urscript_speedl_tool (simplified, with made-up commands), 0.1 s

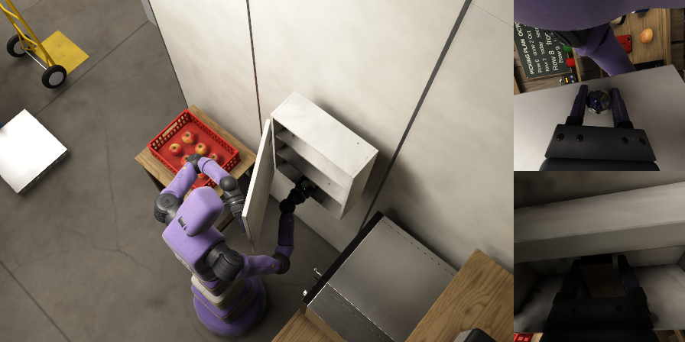R 131 1839 765, 67 7 74, 74 0 -67, 54. L -147 1743 520, 32 28 -90, 7 95 31, 34. Camera 1934, -5 92 40, 100 6 0

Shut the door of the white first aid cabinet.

right: speedl(in_tool([0.002, -0.001, -0.018, 0.00, 0.00, 0.00]), a=5)
right: rq_move(52)
left: speedl(in_tool([0.000, 0.000, 0.000, 0.00, 0.00, 0.00]), a=5)
left: rq_move(252)
